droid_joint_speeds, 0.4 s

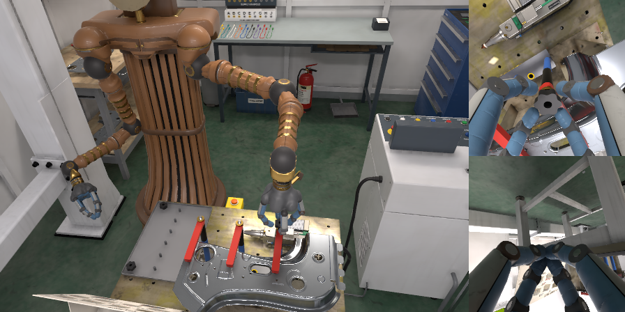R joints 12 -22 20 112 61 -79 -116, 467 -279 -6, 58 58 -58, -7 74 67, 6, tips 0 -14 178, 11 -2 179, 1 11 179, -11 -1 179. L joints 66 88 -90 71 87 -89 -74, 720 635 310, 0 0 -100, -18 98 0, 44, tips 0 32 179, 32 0 179, 0 -31 178, -32 0 179. Torso joints 241. Base. Camera 1513 615 1233, -78 -12 -62, -12 99 -5

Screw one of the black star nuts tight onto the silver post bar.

[0.00, 0.00, 0.00, -0.01, 0.00, 0.00, 0.00, 1.00, 0.000, 0.000, 0.000, 0.000, 0.000, 0.000, 0.000, 0.000, 0.000, 0.000, 0.000, 0.000, 0.00, -0.02, 0.02, 0.00, -0.02, -0.01, 1.78, 0.77, 0.000, 0.000, 0.000, 0.000, 0.000, 0.000, 0.000, -0.001, 0.003, 0.000, 0.000, 0.000, 0.002, 0.000, 0.000, 0.000]
